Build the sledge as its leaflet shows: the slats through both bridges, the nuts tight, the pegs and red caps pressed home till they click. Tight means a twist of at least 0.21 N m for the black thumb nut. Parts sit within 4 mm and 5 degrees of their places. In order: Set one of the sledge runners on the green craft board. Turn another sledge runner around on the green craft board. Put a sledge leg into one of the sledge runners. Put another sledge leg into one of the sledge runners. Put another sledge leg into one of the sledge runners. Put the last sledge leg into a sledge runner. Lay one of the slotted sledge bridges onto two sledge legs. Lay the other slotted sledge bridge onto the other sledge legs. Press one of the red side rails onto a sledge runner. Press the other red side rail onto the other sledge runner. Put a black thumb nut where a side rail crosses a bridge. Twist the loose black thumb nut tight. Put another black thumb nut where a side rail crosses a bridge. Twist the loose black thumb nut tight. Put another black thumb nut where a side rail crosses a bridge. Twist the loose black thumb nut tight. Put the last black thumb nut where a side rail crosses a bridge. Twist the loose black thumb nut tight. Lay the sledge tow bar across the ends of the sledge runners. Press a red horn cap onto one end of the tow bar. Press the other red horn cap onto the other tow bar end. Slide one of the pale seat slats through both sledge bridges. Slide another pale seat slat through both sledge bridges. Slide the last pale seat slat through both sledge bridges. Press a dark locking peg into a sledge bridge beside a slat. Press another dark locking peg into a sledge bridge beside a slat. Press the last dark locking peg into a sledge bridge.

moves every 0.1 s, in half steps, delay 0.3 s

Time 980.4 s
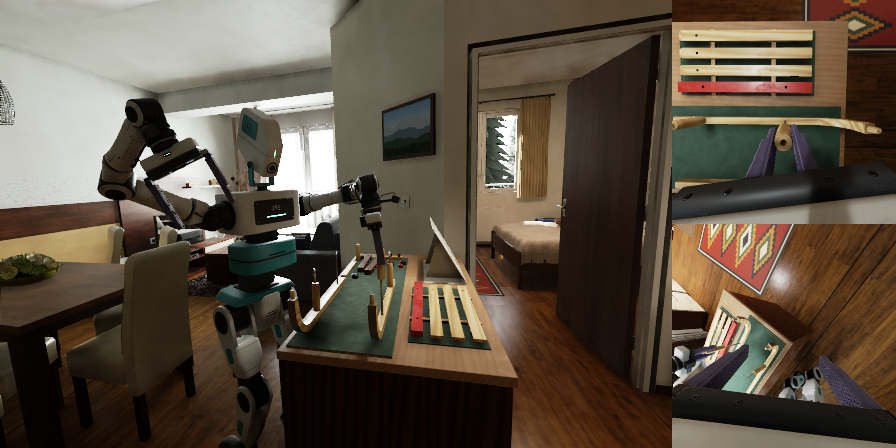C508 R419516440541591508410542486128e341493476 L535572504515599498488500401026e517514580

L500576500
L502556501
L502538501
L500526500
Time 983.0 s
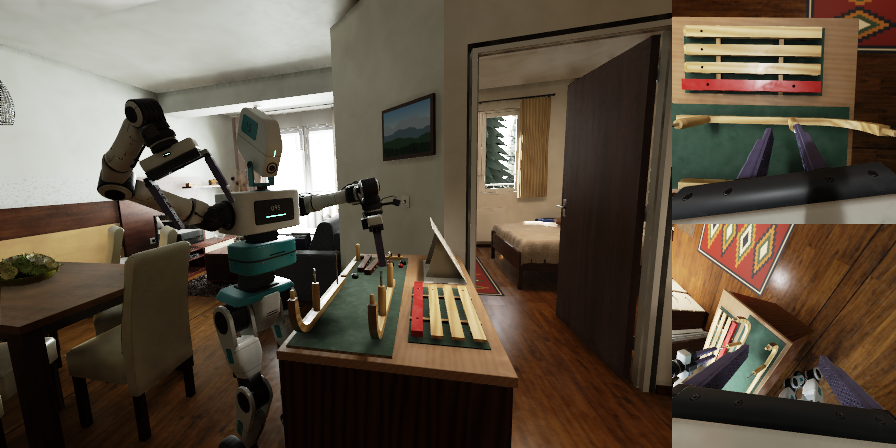C508 R419517440541591508410542486128e341493476 L537572512515599498490500400043e521514586

L527500605501490504500
L527502607501490504500
L527502607503490505500
L527502607503490505500
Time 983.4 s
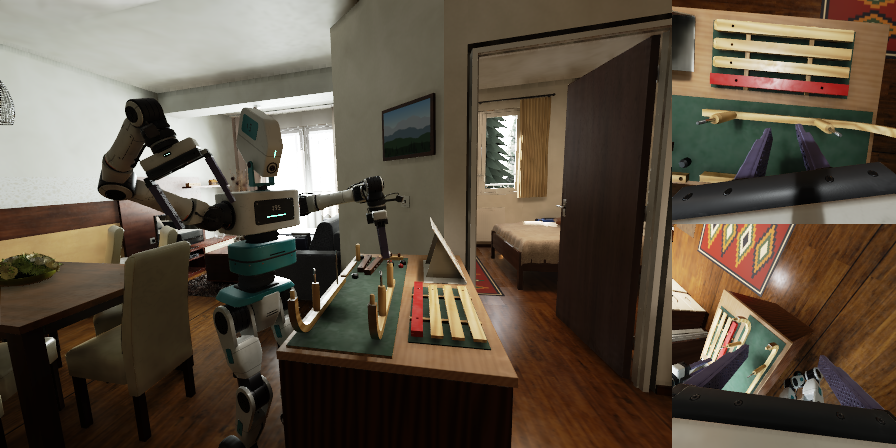C508 R419516440541591508410542486128e341493476 L544571537512599499498499400044e532515613

L525500605501492504500
L525500605501492504500e490506596
L527502605501490503500e485502587
L527504605503490503500
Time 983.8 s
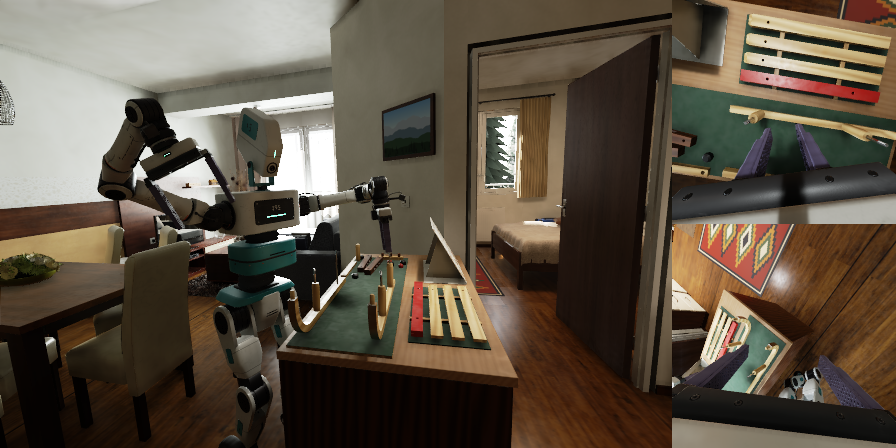C508 R419517440541591508410542486128e341493476 L550571561510600499505499400044e533517635

L527506605501490504500
L525514605501490504500
L526524603501490504500
L527528601501492503500
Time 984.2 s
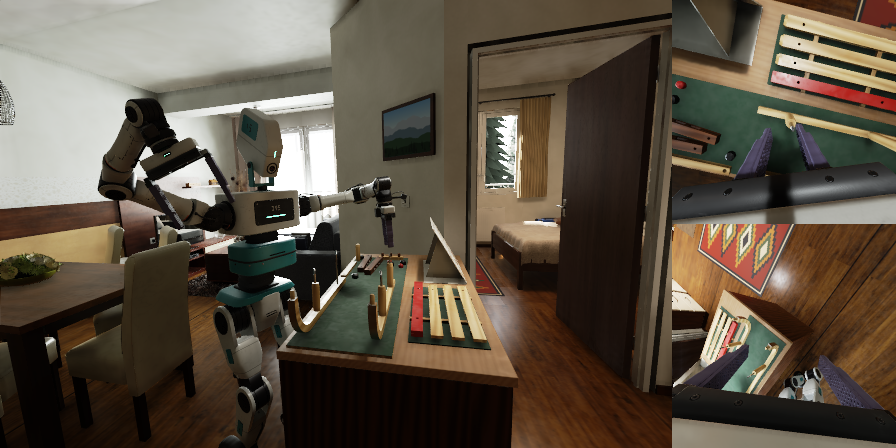C508 R419516440541591508410542486128e341493476 L555572581508600500511499401044e530518650

L527532601501492503500
L525532600501490503500
L527532601501490503500
L527532599499490502500
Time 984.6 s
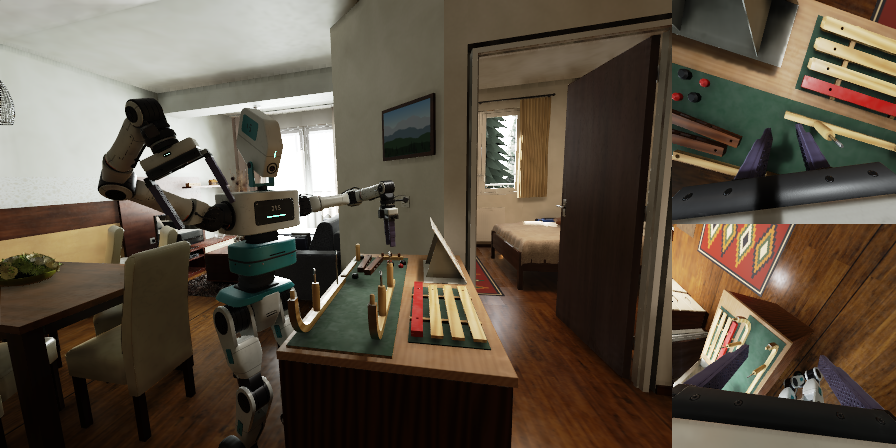C508 R419516440541591508410542486128e341493476 L562578607504600500519499402044e521524671

L525532600499492504500
L525530598501492503500
L525528594501492503500
L518524575499492502500
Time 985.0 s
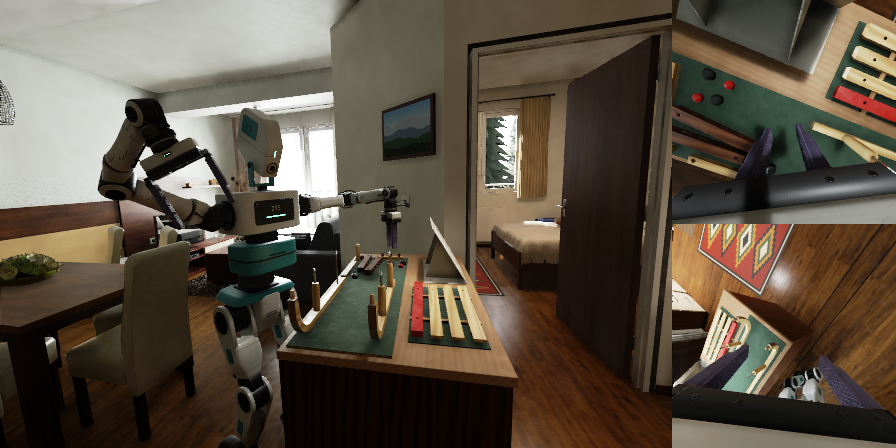C508 R419516440541591508410542486128e341493476 L567585627502600500525499403044e514526679

L513518552
L507508525
hold
L502500501
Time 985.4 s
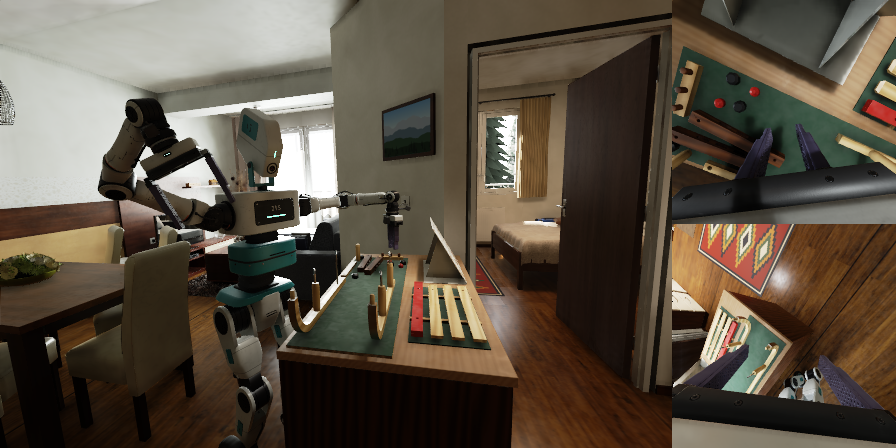C508 R419516440541591508410542486128e341493476 L571590645500600499531499405044e508527685

hold
L500500500 B500500501
B500500508
B500500522
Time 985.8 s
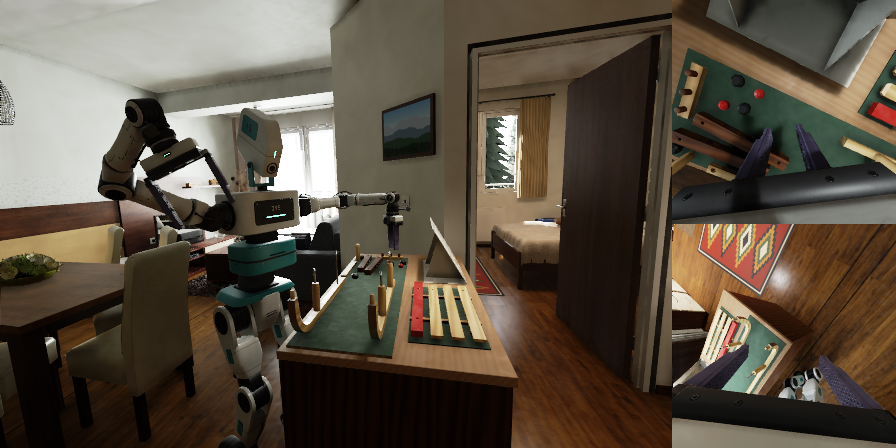C508 R419516440541591508410542486128e341493476 L572591647500600500531499405044e507527686

R502500501 L499500502500498500500 B500500537
B500500550
R504500501500498500500 L499500502 B500500560
L499500502 B500500567
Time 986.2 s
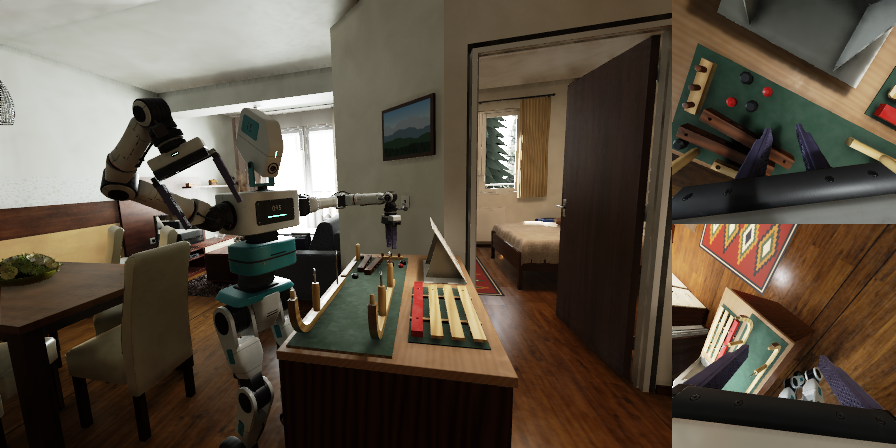C508 R426517441540591510411542482128e345493474 L569591655501600500535500406044e504527689

B500500570
B500500568
B500500562
B500500554
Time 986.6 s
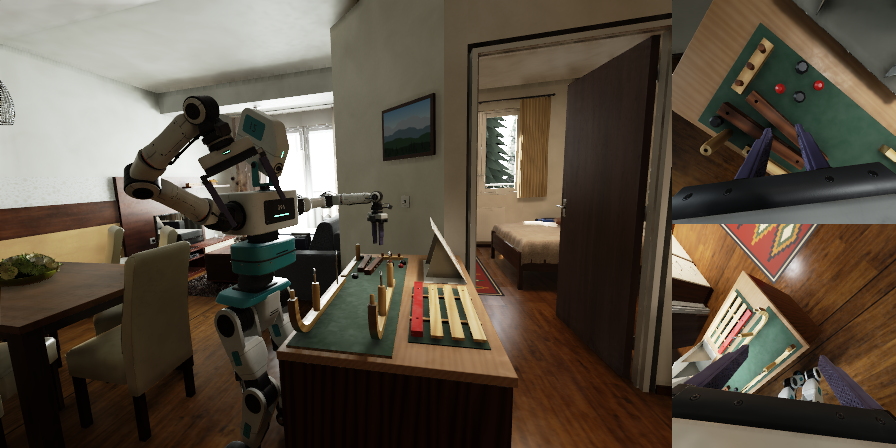C508 R454517447538591518416541464128e367493465 L554591684501600500553500415044e485527705

B500500542
R498500499 B500500528
L501500498 B500500513
R497500497 L503500497
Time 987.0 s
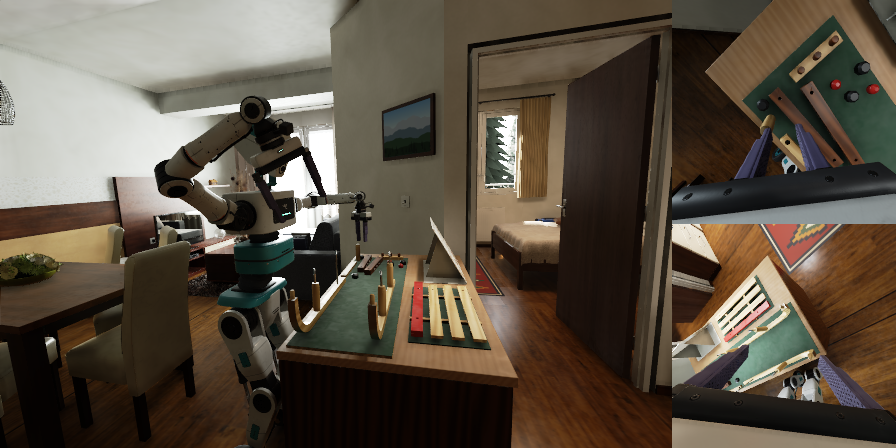C508 R479517458534591524424541450128e391492459 L534591709501600500567499426044e461527717

hold
hold
hold
hold
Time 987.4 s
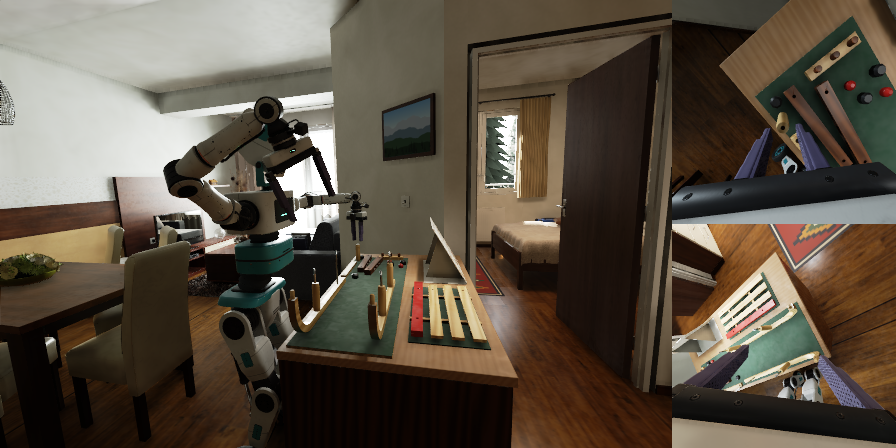C508 R483517460533591525426542447128e398493458 L530591713501600500570499429044e454527720

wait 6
L497518501
L497540503
L497558503
L499568502
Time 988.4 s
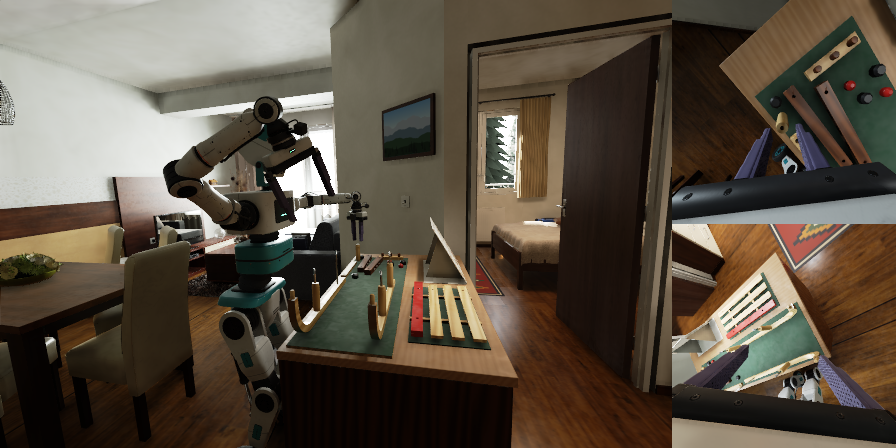C508 R483516460533591525426542447128e398493458 L530591713501600500570500429044e454527720

L500562500
L500548500500500500500
L500526500
L500508500
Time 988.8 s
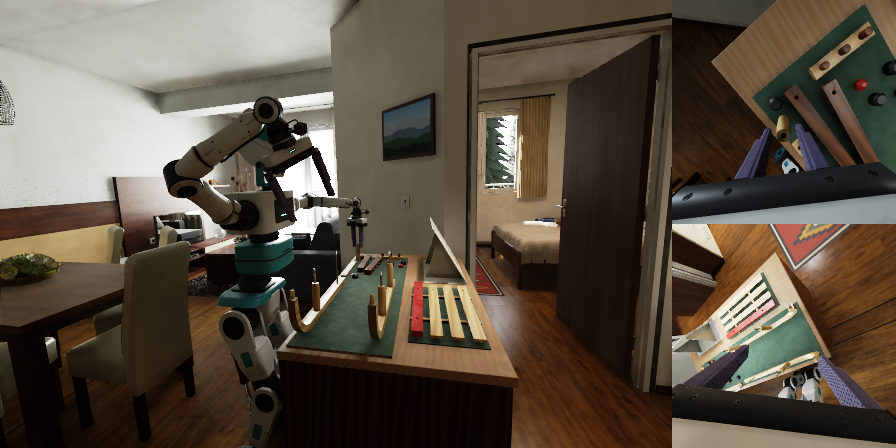C508 R483516460533591525426542447128e398493458 L529603714500600500570500429044e454528720

hold
L500500500500500500460
L500500500500500500460
L500500500500500500460
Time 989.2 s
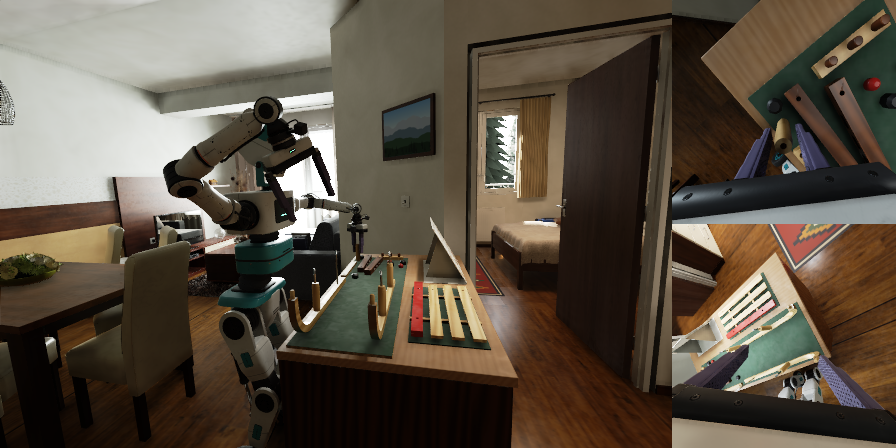C508 R483517460533591525426542447128e398493458 L529610714500600500570500429044e455528719

hold
hold
L500500500500500500475
hold
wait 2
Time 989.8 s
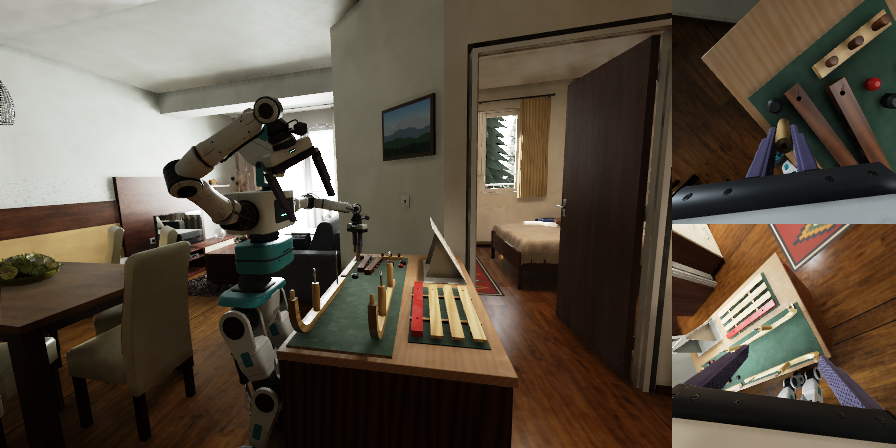C508 R483516460533591525426542447128e398493458 L529610714500600500570500429025e455528719

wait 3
L496480486500504500500
L493458468500506500500
L487452443500512500500
L479458420500516500500
L479462409500518500500
L478462405499520502500
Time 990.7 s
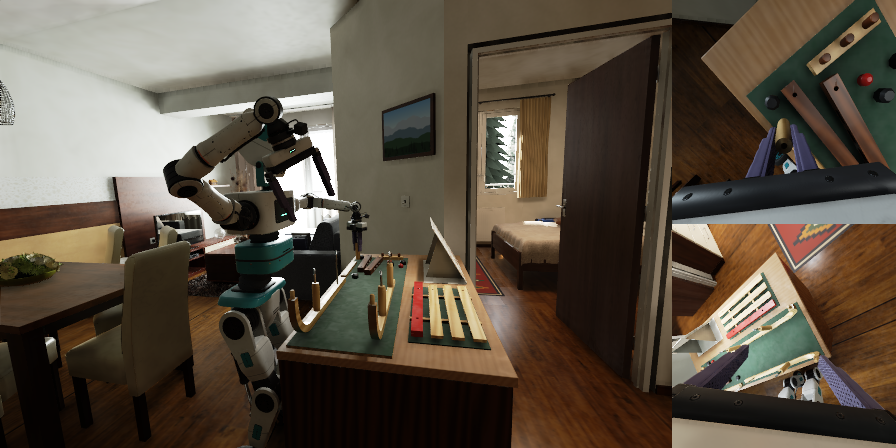C508 R483516460533591525426542447128e398493458 L529605711500600500568500427025e454528720

L479464403497520501500
L478464405497520501500
L476464404499520502500
L476464404499520502500
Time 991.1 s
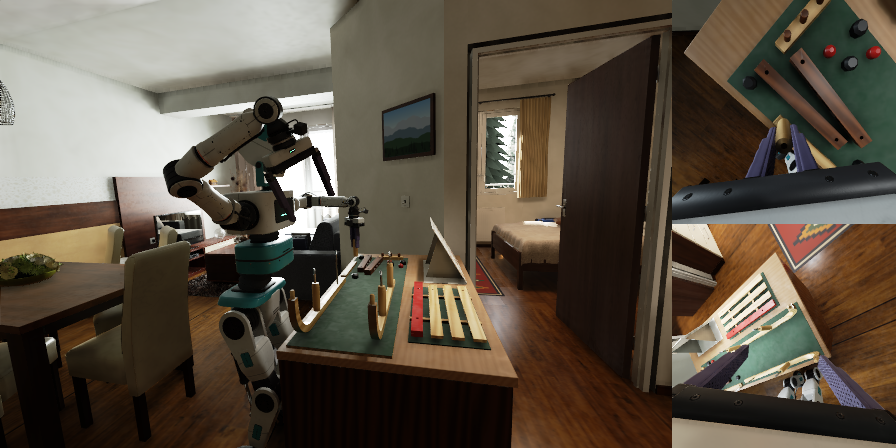C508 R483516460533591525426542447128e398493458 L523595689501600501556500417025e455527720

L478464405497520501500
Re500500500 L478462405497520501500e553488479
L478462405499520502500
L478464405500520500500
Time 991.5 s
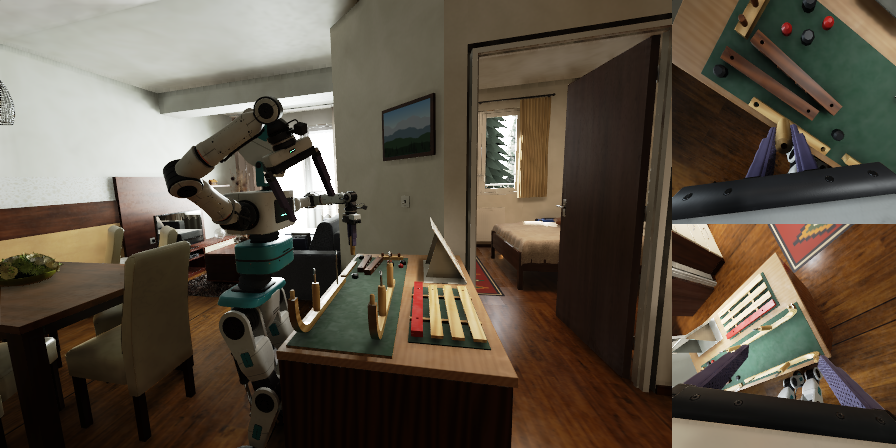C508 R483517460533591525426542447128e398493458 L519588670501600501544500410025e461527718

L478466405500520500500
L477462407497520501500
L477464407497520501500
L478464405500520500500e569470436
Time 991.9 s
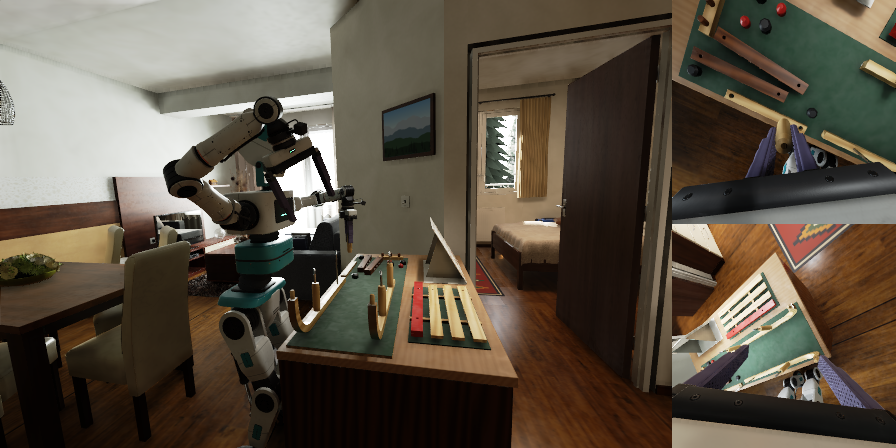C508 R483517460533591525426541447128e398493458 L513579646501600501528500404025e478523709

L478462405500520500500e564464430
L478462405497520501500
L478464405497520501500
L478464405498520499500
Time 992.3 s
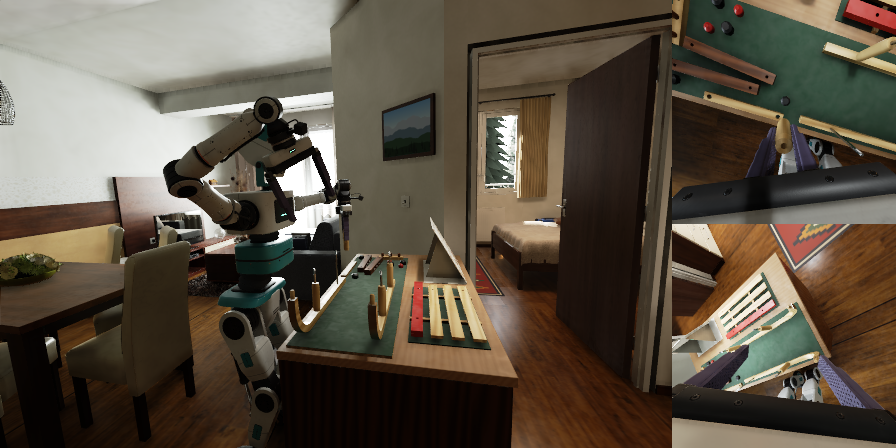C508 R483516460533591525426541447128e398493458 L509572628501600501515501401025e489519699

L477466407498520499500
L478470411498518499500
L484482432499514502500e519476435
L489492455499510502500
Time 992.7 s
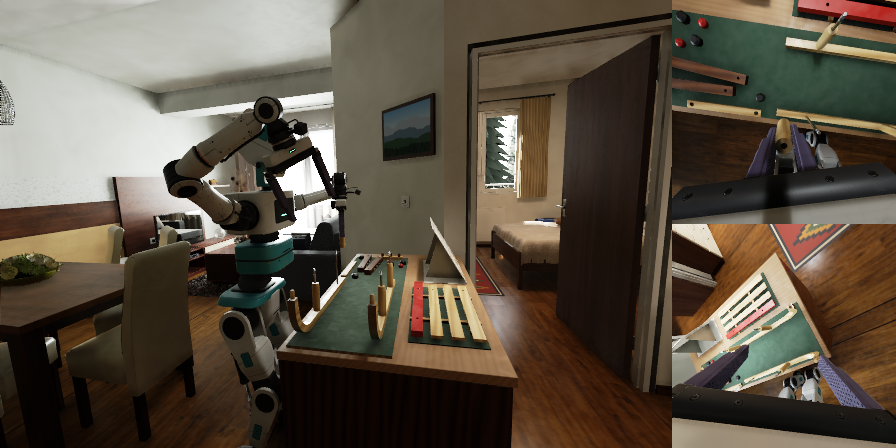C508 R483516460533591525426541447128e398493458 L504563607501600501500501400025e502512680

L495498475
L499500489498502499500
hold
L500500500
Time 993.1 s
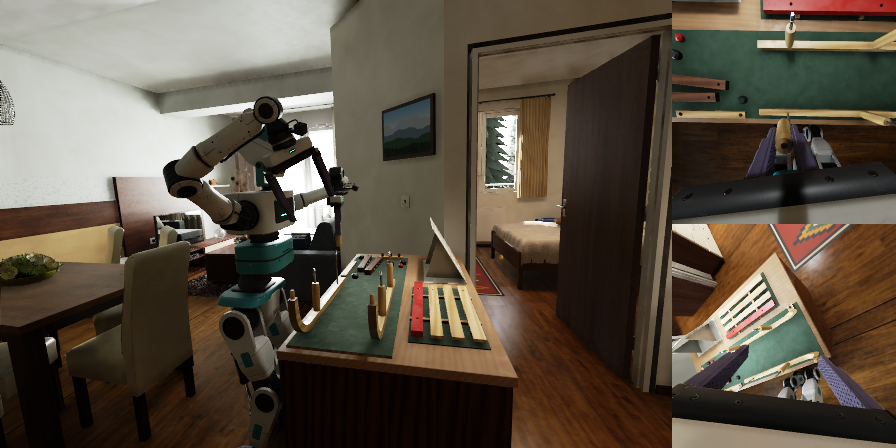C508 R483517460533591525426542447128e398493458 L500559592500600501488501401025e507507665

hold
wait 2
L491506501
L483514501
L485518501
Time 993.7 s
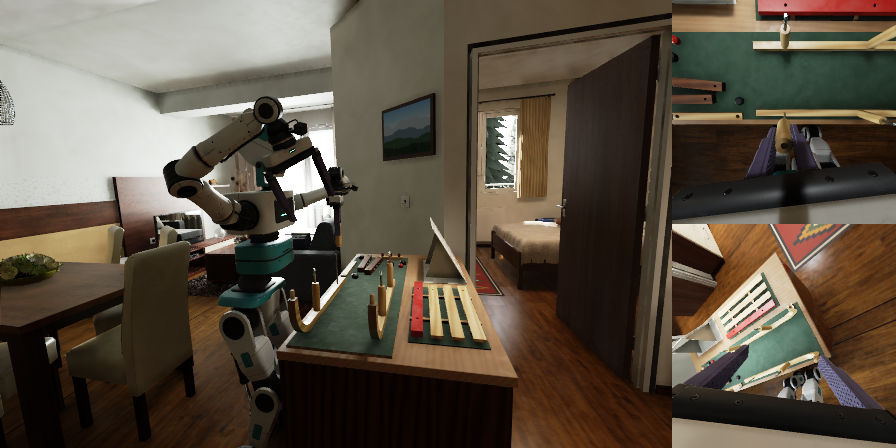C508 R483516460533591525426542447128e398493458 L500559590500600500488500401025e507507664

L489518501
L494516500
L497514501
hold
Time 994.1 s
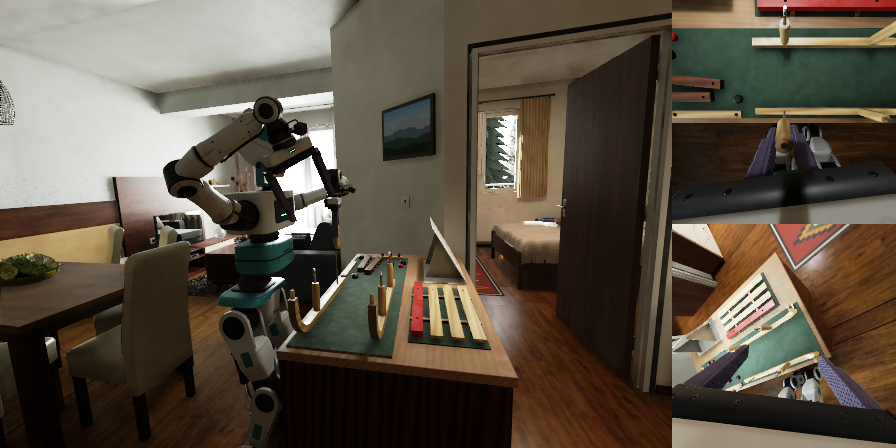C508 R483516460533591525426542447128e398493458 L497561590500600500488500401025e507508664

L500504500
hold
L500500500
L500502500
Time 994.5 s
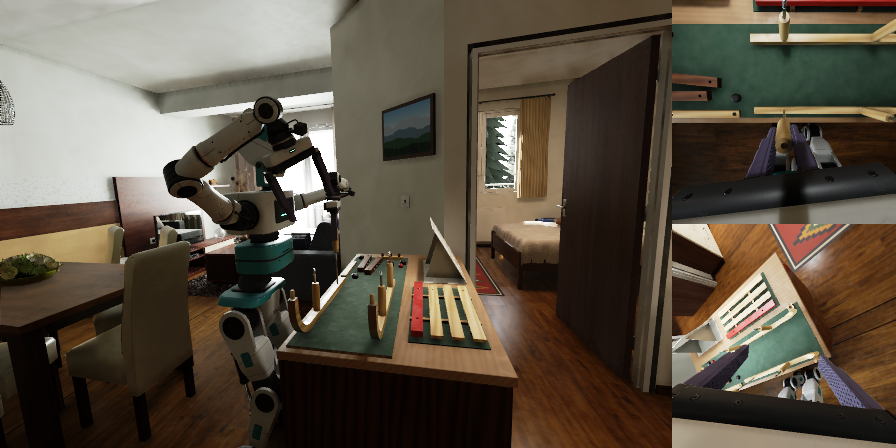C508 R483517460533591525426542447128e398493458 L496564591500600500488500401025e508509664

L500518500
L500538500
L500560500
L500578500
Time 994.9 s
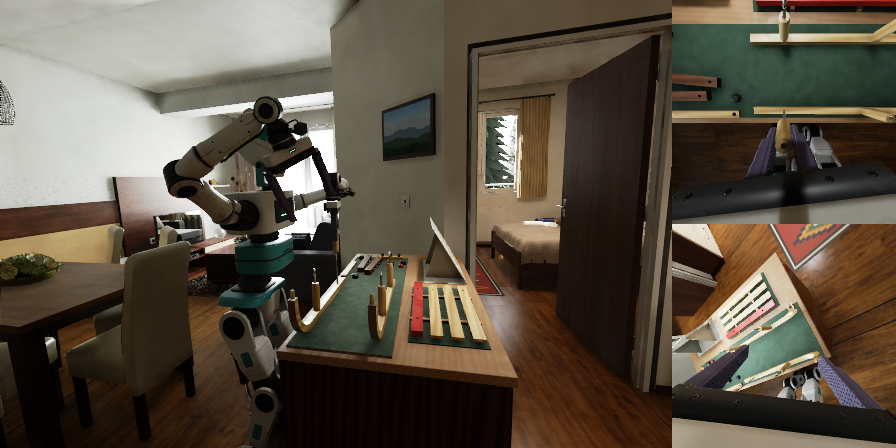C508 R483516460533591525426542447128e398493458 L496566590500600500488500401025e508510664

L502586501
L502588501
L500584500e503534499
L500576500e502528501
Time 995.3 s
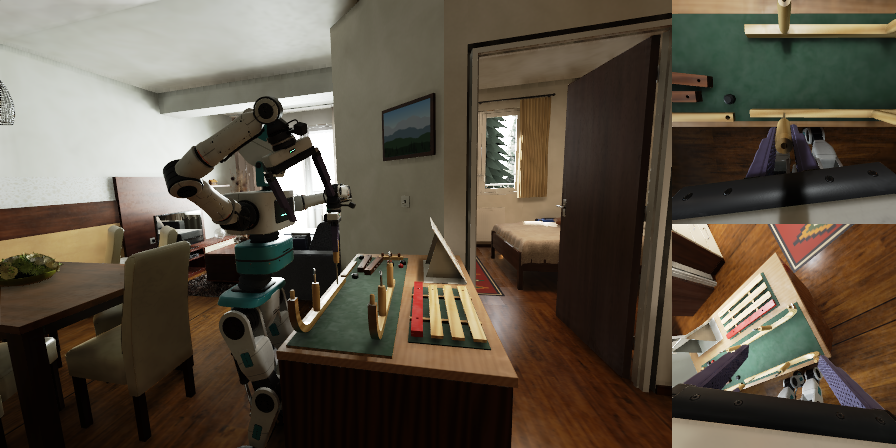C508 R483516460533591525426542447128e398493458 L496580590500600500488500401025e509516664

L500556500e502530501
L500536500e500522500
L502526501
L500520500
